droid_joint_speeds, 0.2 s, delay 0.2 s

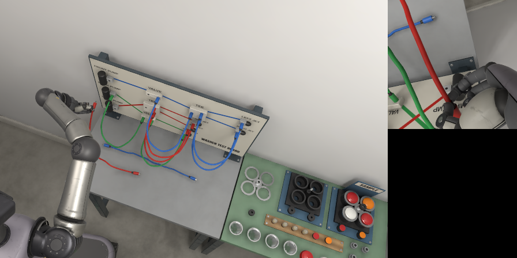R joints 109 7 63 67 -101 -94 -41, 591 -95 221, 28 -94 -21, 19 27 -94, 0, tips 15 31 90, 16 46 92, 6 38 53, -8 37 47. Torso joints 844. Base. Camera -23 -455 1443, 45 -3 -89, 15 -98 11

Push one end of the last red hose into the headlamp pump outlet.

[-0.28, 0.02, -0.10, -0.40, -0.01, 0.25, -0.33, 1.00, 0.004, 0.012, -0.010, 0.001, -0.016, -0.009, 0.000, 0.000, 0.000, 0.000, 0.000, 0.000, -0.004, 0.000, 0.000, 0.00]
